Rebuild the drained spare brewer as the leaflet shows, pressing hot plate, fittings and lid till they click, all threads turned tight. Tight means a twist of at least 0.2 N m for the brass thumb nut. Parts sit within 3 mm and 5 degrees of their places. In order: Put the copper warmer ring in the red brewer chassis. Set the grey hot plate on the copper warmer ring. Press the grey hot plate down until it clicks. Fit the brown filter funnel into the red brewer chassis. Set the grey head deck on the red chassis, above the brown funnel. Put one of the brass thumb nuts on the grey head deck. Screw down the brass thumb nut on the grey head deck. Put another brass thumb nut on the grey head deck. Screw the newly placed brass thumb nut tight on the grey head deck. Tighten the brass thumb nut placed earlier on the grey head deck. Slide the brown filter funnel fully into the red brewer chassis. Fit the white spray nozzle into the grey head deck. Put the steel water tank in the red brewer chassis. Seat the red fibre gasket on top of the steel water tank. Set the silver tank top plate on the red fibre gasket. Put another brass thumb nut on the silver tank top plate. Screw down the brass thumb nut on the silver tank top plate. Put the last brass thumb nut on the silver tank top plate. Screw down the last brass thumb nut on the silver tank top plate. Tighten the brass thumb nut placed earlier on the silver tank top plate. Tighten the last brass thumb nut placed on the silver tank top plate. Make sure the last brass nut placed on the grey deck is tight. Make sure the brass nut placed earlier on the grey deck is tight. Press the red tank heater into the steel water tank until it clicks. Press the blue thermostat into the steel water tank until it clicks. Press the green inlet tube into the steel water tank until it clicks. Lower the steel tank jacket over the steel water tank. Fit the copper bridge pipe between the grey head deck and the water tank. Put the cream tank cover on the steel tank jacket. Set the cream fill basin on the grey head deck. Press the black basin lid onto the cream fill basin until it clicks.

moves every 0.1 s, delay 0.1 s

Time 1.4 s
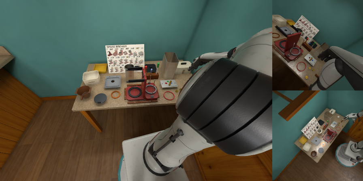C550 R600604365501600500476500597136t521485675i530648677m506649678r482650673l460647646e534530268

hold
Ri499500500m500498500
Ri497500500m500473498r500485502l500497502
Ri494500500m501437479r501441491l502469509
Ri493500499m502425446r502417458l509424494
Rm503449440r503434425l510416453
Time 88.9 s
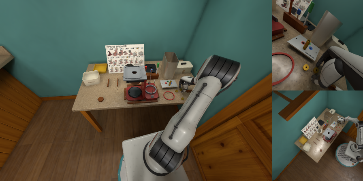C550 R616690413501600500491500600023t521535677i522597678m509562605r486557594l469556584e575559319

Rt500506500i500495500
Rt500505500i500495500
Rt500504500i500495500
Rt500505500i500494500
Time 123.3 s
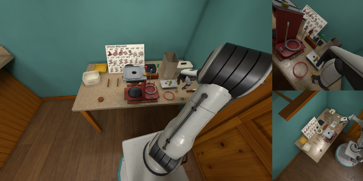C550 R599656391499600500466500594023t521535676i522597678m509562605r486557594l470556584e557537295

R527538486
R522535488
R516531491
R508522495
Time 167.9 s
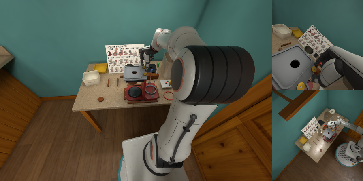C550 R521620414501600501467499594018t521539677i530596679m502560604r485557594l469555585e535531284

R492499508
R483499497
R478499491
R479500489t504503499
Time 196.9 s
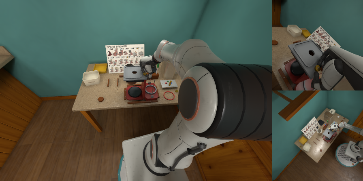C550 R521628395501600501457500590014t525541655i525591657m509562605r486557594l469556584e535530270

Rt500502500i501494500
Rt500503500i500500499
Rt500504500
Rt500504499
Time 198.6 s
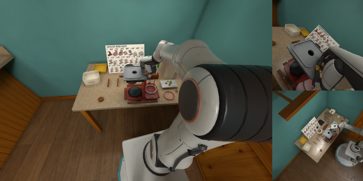C550 R521628395501600501462500593006t524547654i526586656m509562591r486558581l469559574e534530268

R501499499500507500500m500502498r500502499
R501499498501508499500
R501499498501508499500
R500500498500507500500
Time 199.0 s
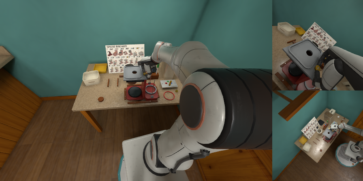C550 R521628395501600501473499596007t523547654i526586656m509564589r486560580l469559573e535530266

R501500499500507500500
R501499498500507500500
R500499498500508500500t504513494r499501499
R501500498500508500500
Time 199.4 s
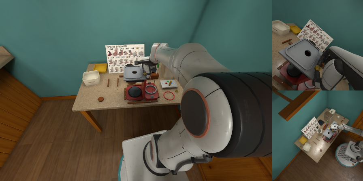C550 R521628395501600501484499599007t524547654i526586656m509564589r486560580l469559573e535530265

R501500498500507500500
R500499498500507499500
R500499498500508499500
R500500498500508500500
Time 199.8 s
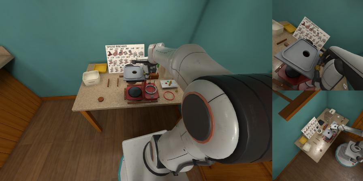C550 R521628395501600501495499600007t525547654i526586656m509564589r485561580l469559573e535530264

R500500498500507500500
R500499498500507500500
R500500498500508500500
R500500498500508500500
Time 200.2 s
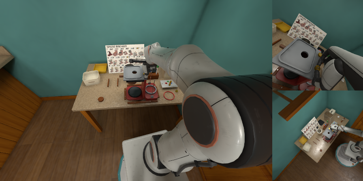C550 R521628394500600501507499600007t525547654i526586656m509564589r485561580l469559573e535530264

R500499499500507499500
R500500499500507499500
R500500498500507500500
R500499498499508500500
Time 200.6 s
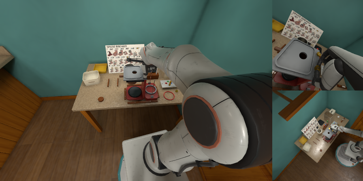C550 R521628394501600501518498598007t525547654i526586656m509564589r485561580l469559573e535530264

R500500499499508500500
R500500499500507500500
R500499498500507499500
R500499499500507499500
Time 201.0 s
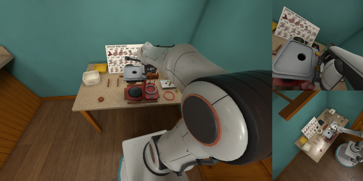C550 R521628394500600501529499596007t525547654i526586656m509564589r485561580l469559573e535530265

hold
hold
Rt502511496i501488495
Rt501504498i500495498
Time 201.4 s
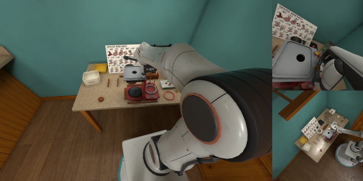C550 R521628394501600501535498594007t525547654i526586656m509564589r485561580l469559573e535530266

Rt500499500i501500500
R501500499i501501500
Rt500499500i500501500
Rt500498500i499502500
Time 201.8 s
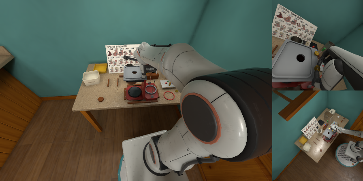C550 R521628394501600501535499594010t525545654i526588657m509564589r485561580l469559573e535530266

Rt500496500i499505500m500500501r500500501l500500501
Rt500493500i499508499m500499507r500500504l500500504
Rt499495500i498508499m500499508r500499506l501497507
Ri498506500m500500508r501495506l501498504
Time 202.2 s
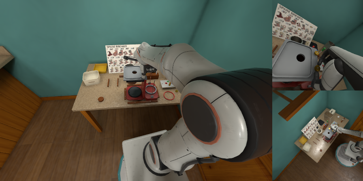C550 R521628394501600501535499594018t525539654i525595656m509563593r486561583l469559575e535530266

Ri499500501m500500508r500497507l501497505
R500499500500496500500i500498501m500499507r500501505l501498504
R500499500500492500500m500499505r500501505l501498504
R501499499500488501500i500499500m500499503r500500503l501500503
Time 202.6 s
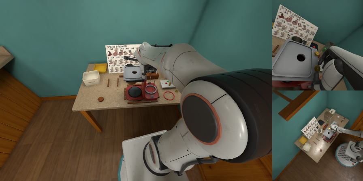C550 R521628394501600501531499595020t524538654i524596656m509562603r486558591l470555582e535530265

R500499500500484501500i500499500
R501499500500483500500r500499501
R501499500500483500500
R501499500500482501500
